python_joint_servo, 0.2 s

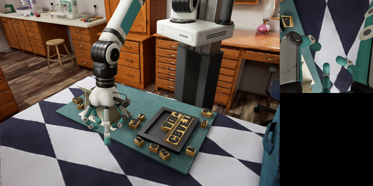R joints -28 61 67 3 38 62, 702 357 125, 20 14 -97, 80 -60 7, 47, tips 0 -31 132, 111 -36 131, 18 25 133, -18 25 133, -112 -36 130. Torso joints 741. Base. Camera 847 866 567, -42 -74 -52, -86 51 -4
arm.servo_j([-0.494, 1.061, 1.165, 0.054, 0.671, 1.088])
arm.gripper.move(0.047)
arm.move_thumb(0.000, -0.031, 0.132)
arm.move_index(0.111, -0.036, 0.131)
arm.move_middle(0.018, 0.025, 0.133)
arm.move_ring(-0.018, 0.025, 0.133)
arm.move_little(-0.112, -0.036, 0.130)
torso.move(0.741)
base.move(0.000, 0.000, 0.000)

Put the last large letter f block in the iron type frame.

arm.servo_j([-0.491, 1.049, 1.268, 0.063, 0.580, 1.074])
arm.move_index(0.113, -0.037, 0.129)
arm.move_ring(-0.019, 0.026, 0.132)
arm.move_little(-0.112, -0.036, 0.129)
